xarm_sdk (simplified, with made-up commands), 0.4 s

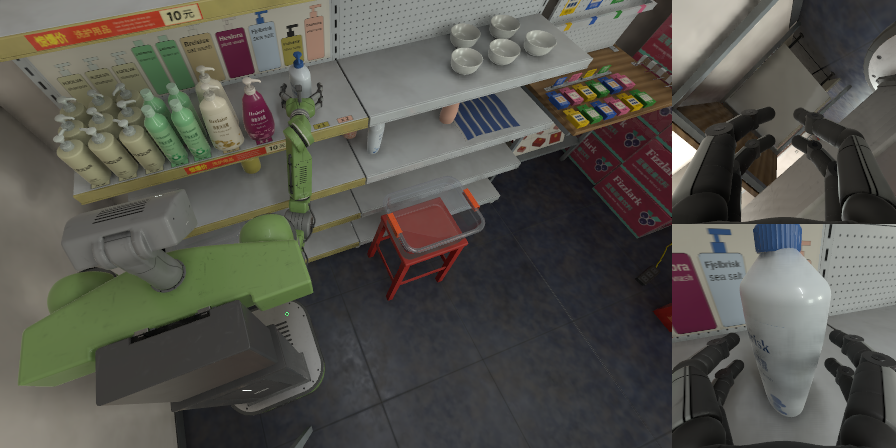R 623 -445 1125, 93 -32 -18, -32 -95 0, 100, tips 18 -57 147, 18 59 147, -18 58 147, -18 -59 147. L -67 234 452, -97 14 -19, 4 -71 -71, 20, tips 18 18 146, 18 -18 147, -18 -18 147, -18 18 147. Base. Camera -272 -237 1863, 44 -16 -88, -35 -94 0
right.set_servo_cartesian([622.6, -444.8, 1124.5, -180.0, -79.9, -18.8])
right.set_gripper_position(677)
right.move_thumb(18.0, -57.4, 146.5)
right.move_index(18.4, 59.0, 147.0)
right.move_middle(-18.4, 57.7, 146.7)
right.move_ring(-18.4, -58.5, 147.0)
left.set_servo_cartesian([-66.9, 234.2, 452.1, -104.9, 42.9, 71.5])
left.set_gripper_position(132)
left.move_thumb(18.4, 17.7, 146.3)
left.move_index(18.4, -17.9, 146.7)
left.move_middle(-18.4, -17.9, 146.5)
left.move_ring(-18.4, 17.7, 146.5)
base.move(0.0, 0.0, 0.0)

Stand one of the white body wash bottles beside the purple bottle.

right.set_servo_cartesian([622.6, -444.8, 1124.6, -180.2, -79.9, -18.5])
right.set_gripper_position(607)
right.move_thumb(18.0, -53.1, 146.5)
right.move_index(18.4, 52.1, 147.0)
right.move_middle(-18.4, 49.0, 146.7)
right.move_ring(-18.4, -51.6, 147.0)
left.set_gripper_position(130)
left.move_thumb(18.4, 17.6, 146.3)
left.move_index(18.4, -17.4, 146.2)
left.move_middle(-18.4, -18.3, 146.6)
left.move_ring(-18.4, 17.6, 146.2)
base.move(0.0, -0.1, 0.0)
